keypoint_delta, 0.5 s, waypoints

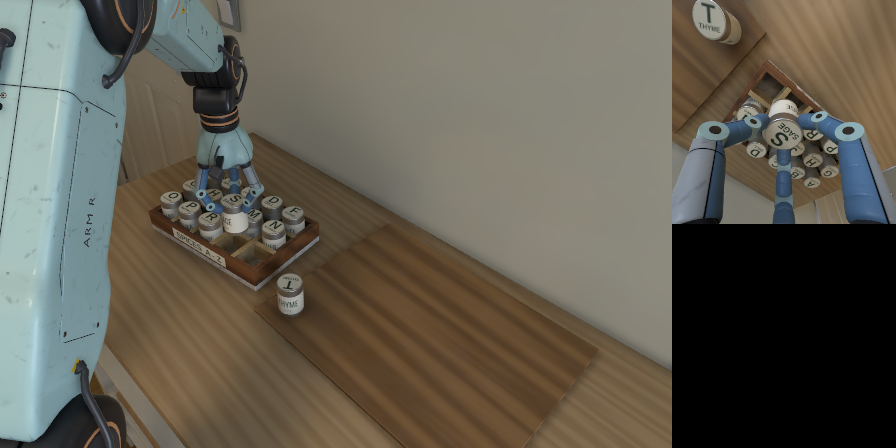R -175 524 725, 1 100 0, -89 1 45, 38, tips 0 -27 146, 23 13 146, -24 14 146. Base. Camera 678, 1 62 79, 100 -1 0

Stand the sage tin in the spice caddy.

R484509512487499508513499494t500516493i480488489m520488490 B500500500
